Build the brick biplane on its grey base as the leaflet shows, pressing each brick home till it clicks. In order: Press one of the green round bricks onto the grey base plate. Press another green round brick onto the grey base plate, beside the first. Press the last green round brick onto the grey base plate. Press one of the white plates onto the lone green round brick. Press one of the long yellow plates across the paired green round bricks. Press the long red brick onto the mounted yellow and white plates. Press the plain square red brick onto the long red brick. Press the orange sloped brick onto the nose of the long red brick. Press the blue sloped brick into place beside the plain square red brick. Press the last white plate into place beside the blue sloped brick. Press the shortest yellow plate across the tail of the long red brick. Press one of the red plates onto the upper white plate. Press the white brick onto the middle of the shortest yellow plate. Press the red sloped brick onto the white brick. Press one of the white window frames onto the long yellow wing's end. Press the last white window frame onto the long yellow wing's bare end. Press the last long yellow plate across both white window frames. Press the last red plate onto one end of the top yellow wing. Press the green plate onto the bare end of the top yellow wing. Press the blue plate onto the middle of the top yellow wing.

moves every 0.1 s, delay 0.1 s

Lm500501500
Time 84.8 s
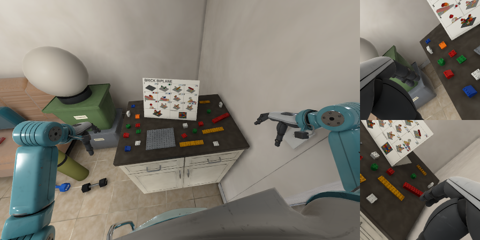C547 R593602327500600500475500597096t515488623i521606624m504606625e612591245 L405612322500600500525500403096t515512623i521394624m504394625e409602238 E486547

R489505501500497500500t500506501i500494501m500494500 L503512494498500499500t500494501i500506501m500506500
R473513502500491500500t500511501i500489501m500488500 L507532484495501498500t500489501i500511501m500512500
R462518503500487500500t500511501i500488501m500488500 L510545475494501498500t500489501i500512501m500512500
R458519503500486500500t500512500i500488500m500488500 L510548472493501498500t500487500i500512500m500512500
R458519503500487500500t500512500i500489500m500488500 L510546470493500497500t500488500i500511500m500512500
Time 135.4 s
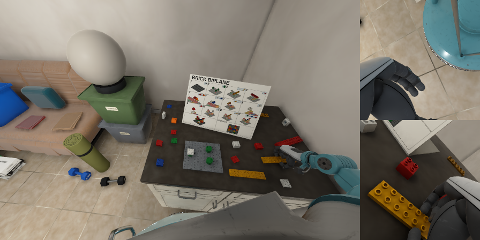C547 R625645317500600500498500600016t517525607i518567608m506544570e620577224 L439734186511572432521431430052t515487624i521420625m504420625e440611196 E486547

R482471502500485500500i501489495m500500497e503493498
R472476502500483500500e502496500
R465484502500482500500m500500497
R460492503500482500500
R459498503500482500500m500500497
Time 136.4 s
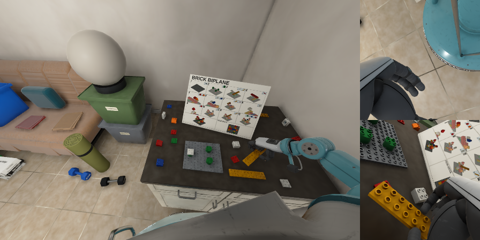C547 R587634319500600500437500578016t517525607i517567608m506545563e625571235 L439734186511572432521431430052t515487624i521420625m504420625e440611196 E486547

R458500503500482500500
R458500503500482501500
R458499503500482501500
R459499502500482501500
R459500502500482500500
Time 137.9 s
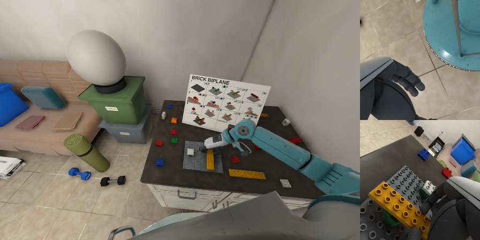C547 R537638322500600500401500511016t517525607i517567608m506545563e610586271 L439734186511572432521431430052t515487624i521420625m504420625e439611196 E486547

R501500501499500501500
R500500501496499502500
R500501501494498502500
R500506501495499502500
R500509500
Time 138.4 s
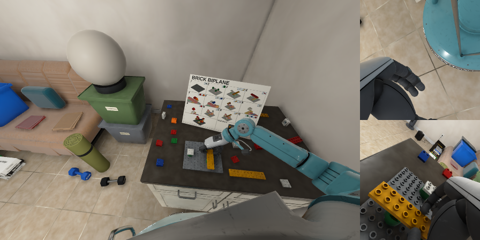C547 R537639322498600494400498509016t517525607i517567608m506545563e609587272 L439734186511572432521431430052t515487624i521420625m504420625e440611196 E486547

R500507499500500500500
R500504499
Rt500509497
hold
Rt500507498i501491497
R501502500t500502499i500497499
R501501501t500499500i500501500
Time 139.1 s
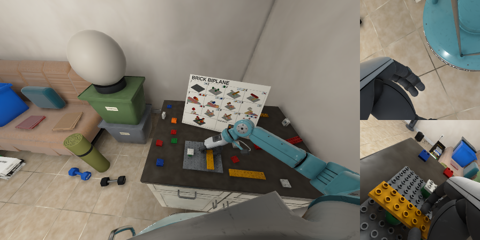C547 R537640322497600494400498509016t517525607i517567608m506545563e608587272 L439734186511572432521431430052t515487624i521420625m504420625e440611196 E486547

R501501501500500501500t500498500
R500499500t500497500i500502500
R500494500500500500500t500497500i500503500
R501489500500500500500t499495500i499507500m500500502
R507493499501500506500t499495500i499507500m500499506
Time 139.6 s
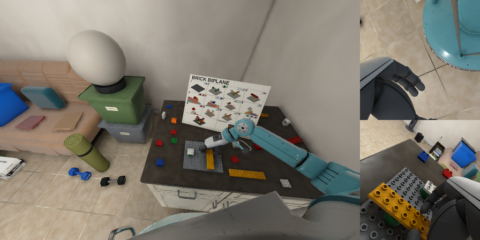C547 R537638322497600494400497509022t517521607i517571608m506545563e609586272 L439734186511572432521431430052t515487624i521420625m504420625e440611196 E486547

R514500498501500512500m500498507
R518504497501500515500m500499507
R517504498501500514500m500500506
R510506499501500508500
R503507500501500503500
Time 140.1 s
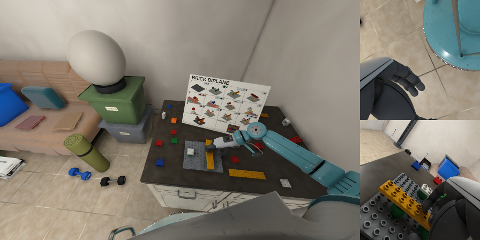C547 R543638321476597496403477509028t516517607i516576608m506543572e613585265 L439734186511572432521431430052t515487624i521420625m504420625e439611196 E486547

R500507500m500500501
R499507500m500500501
R499508500
R500510500
R500511500
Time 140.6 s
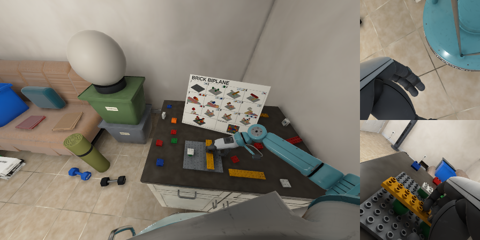C547 R543640322474596497404474509028t516517607i516576606m506543574e613587264 L439734186511572432521431430052t515487624i521420625m504420625e439611197 E486547

R500512499
R500514499
R500516499
Ri499501505
hold
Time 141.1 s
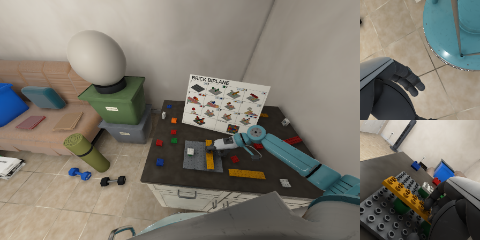C547 R543641322472596498404472508028t516517607i517576604m506544574e612588264 L439735186511573432521432430052t515487624i521420625m504420625e440611197 E486547

Ri499502507
Ri498502507
R501513499i498502508
R501508500499500498500
R501501501500500500500i498503508
R500494501
R500489500
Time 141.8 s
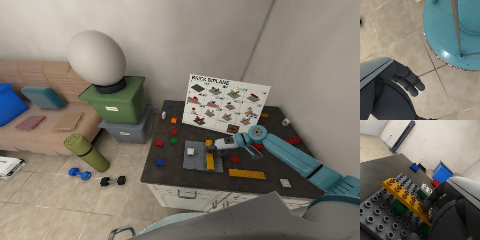C547 R543640322470595498405470508028t516517607i516576609m506544574e612587263 L439734186511572432521431430052t515487624i521420625m504420625e440611196 E486547

R503491499500500496500i499501501
R507498499500500495500i501498496
R505505499i501498495
R502507500
R500508500
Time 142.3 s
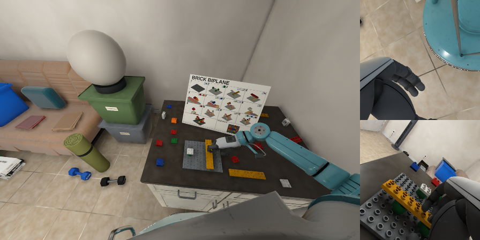C547 R545638321475597498403475508028t516517607i516577610m506544574e614585263 L439734186511572432521431430052t515487624i521420625m504420625e439611196 E486547

R500507500i500500499
R500509500
R500511500
R500512499
R500512499i499500504
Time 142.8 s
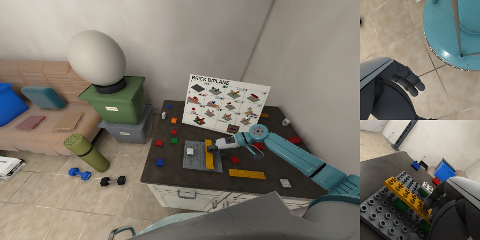C547 R544641322474597498404474508028t516517607i517576604m506544574e613587263 L439734186511572432521431430052t515487624i521420625m504420625e440611196 E486547

R500513499
R500515499i499501506
Ri499502507
Ri499503508
R502515498i498504509
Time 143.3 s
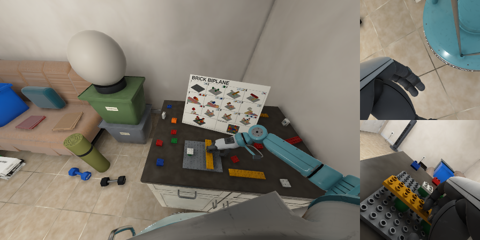C547 R544641322472596498404473508027t516517607i517574603m506544574e613587264 L439735186511573432521431430052t515487624i521420625m504420625e440611197 E486547

Ri498505509
R502514498i498506509
R501509500499500498500i498506509
R500502501500500500500i498507509
R499495501i497507508
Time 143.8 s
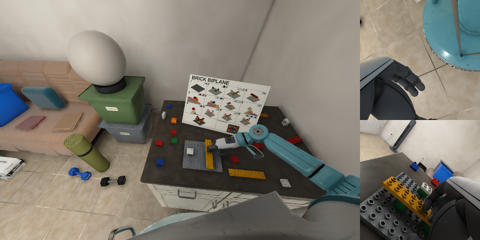C547 R544639322471596498405471508028t516517607i516576609m506544574e613587263 L439734186511572432521431430052t515487624i521420625m504420625e439611197 E486547

R498491500
R495493501500500497500i499502501
R493499501500500496500i501496496
R494505500i502495494
R497507500i501496495
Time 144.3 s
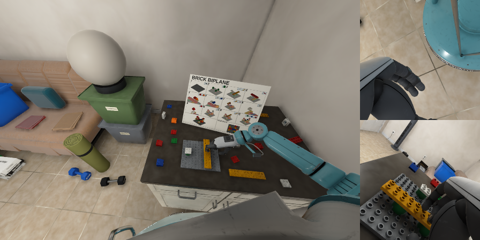C547 R542638322475597498404475508029t516517607i516578610m506544574e613586264 L439734185511572432521431430052t515487624i521420625m504420625e440611196 E486547

R500507500
R500507500i500500499
R500507500
R500509499
R500510499
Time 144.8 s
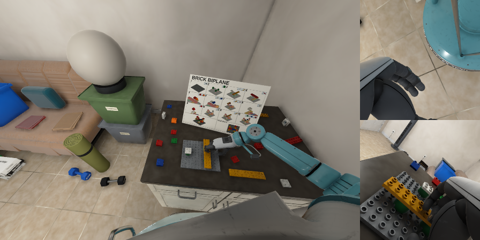C547 R541640323474597499404474508028t516517607i516576606m506544574e612587264 L439734186511572432521431430052t515487624i521420625m504420625e440611196 E486547

R500512499
R500514499i500500504
R501515499i499501505
R502515498i499501506
Ri499502507
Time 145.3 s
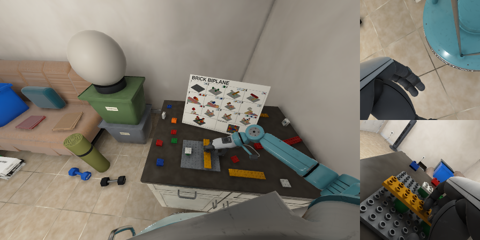C547 R541641323472596499404473508028t516517607i517575603m506544574e611588265 L439735186511573432521431430052t515487624i521420625m504420625e440611197 E486547

Ri498502508
hold
R502513498i498503509
R501507500500500498500
R501501501500500500500i498504509
R500496501i498505507
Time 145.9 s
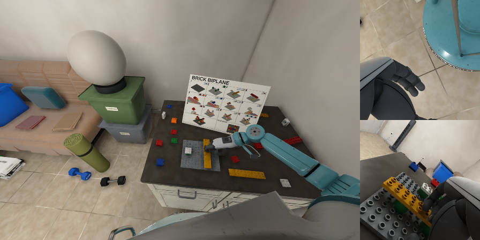C547 R541640323471596499405471508027t516517607i516575608m506544574e611588264 L439734186511573432521431430052t515487624i521420625m504420625e440611197 E486547

R499490501i499502502
R500492500i500499498
Ri501498495
R500500500
Ri501499497
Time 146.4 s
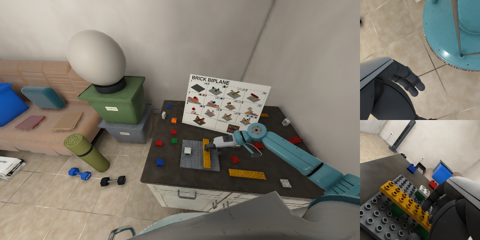C547 R541637323472596499404472508028t516517607i516577609m506544574e612587264 L439734185511572432521431430052t515487624i521420625m504420625e439611196 E486547

R499500500
R496501501
R492502502
R493503502
R497504501
R500504500
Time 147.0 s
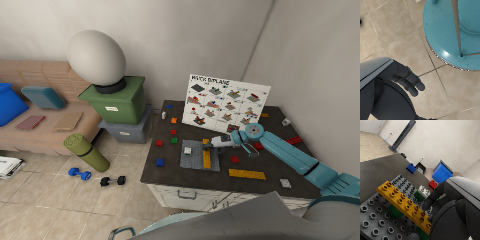C547 R538638323472596499404472508028t516517607i516576608m506544574e611588265 L439734186511572432521431430052t515487624i521420625m504420625e440611196 E486547

R501505500
R500506500
R499507500
R499508500
R499510500
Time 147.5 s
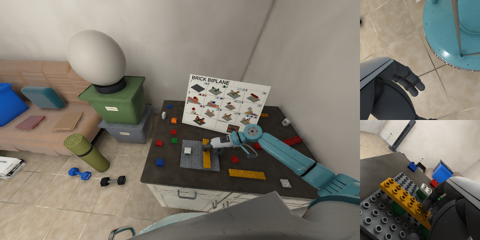C547 R538640324471596499405471508028t516517607i517576606m506544574e610590265 L439734186511572432521431430052t515487624i521420625m504420625e440611196 E486547

R499513499i499501502
R500514499
R500514499i499501504
hold
Ri499502507
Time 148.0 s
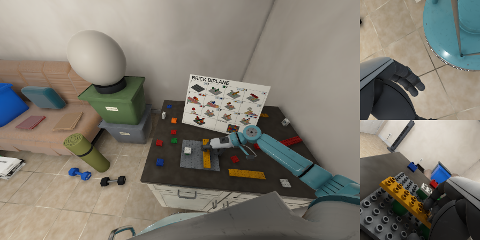C547 R537641324469595500405470508028t516517607i517575604m506544574e609590265 L439735186511573432521431430052t515487624i521420625m504420625e439611197 E486547

Ri498502507
R501511499i498503508
R501506500499500498500
R500500500500500499500i498504508
R499494501500500499500
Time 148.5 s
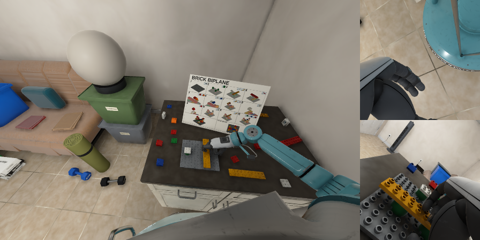C547 R538640324469595501405469507028t516517607i516577610m506544574e609590264 L439734186511572432521431430052t515487624i521420625m504420625e439611196 E486547

R501487500499501499500i499502503
R510475501500506498500i500500499
R519469502500510497500i501498496
R515478501500508498500i501498496
Ri501498497
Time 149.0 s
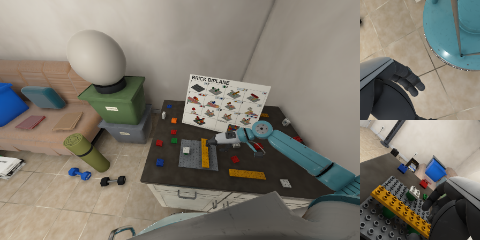C547 R543630324472596503405472516029t516517607i516577610m506544574e615584262 L439734186511572432521431430052t515487624i521420625m504420625e439611196 E486547

Ri500499498
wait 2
R500500500
hold
R501500500
hold
R501501500
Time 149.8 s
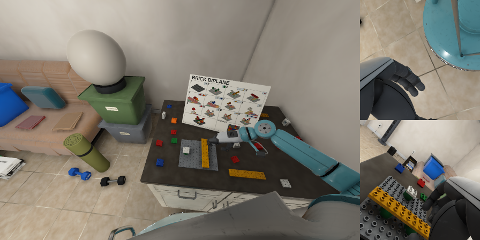C547 R543629324472596504406472518028t516517607i516576607m506544574e617582261 L439734186511572432521431430052t515487624i521420625m504420625e440611196 E486547

hold
hold
Rt500500501i500501502m500500501
Rt501496508i500507510m499501511
Rt502486516i502518517m498510532
Rt498476515i503524514m498538546
